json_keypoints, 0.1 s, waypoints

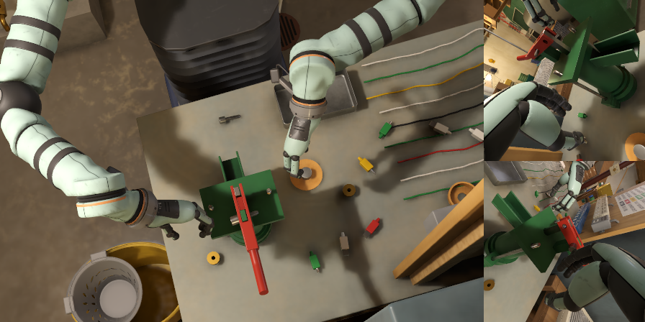R 617 -150 256, 32 -2 -95, 8 100 1, 35, tips 13 16 105, 20 63 105, 5 63 105. L 523 84 192, 17 9 -98, -81 58 -9, 35, tips 13 -16 105, 20 -63 106, 6 -63 106. Base. Camera 879 -22 1303, -33 0 -94, 26 96 -9
{"right": {"points": [578.8, -148.1, 369.8, 614.6, -177.3, 255.7, 618.9, -122.5, 256.3], "thumb": [12.9, 15.5, 104.7], "index": [20.2, 63.0, 105.2], "middle": [5.0, 63.2, 104.7]}, "left": {"points": [502.9, 73.0, 310.1, 501.1, 99.7, 189.9, 545.4, 67.7, 194.7], "thumb": [12.9, -15.8, 104.5], "index": [19.9, -63.2, 105.6], "middle": [5.5, -63.3, 105.5]}, "base": [0.0, 0.0, 0.000]}

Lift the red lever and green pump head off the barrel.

{"right": {"points": [579.5, -128.6, 394.1, 619.6, -156.3, 281.0, 620.9, -101.2, 281.4], "thumb": [12.8, 15.4, 103.9], "index": [20.2, 62.8, 105.2], "middle": [5.0, 63.0, 104.6]}, "left": {"points": [499.3, 56.3, 329.4, 504.0, 84.9, 209.8, 542.8, 47.0, 214.7], "thumb": [13.1, -15.6, 104.8], "index": [20.1, -62.9, 105.8], "middle": [5.5, -63.1, 105.8]}, "base": [0.2, -0.1, 0.000]}
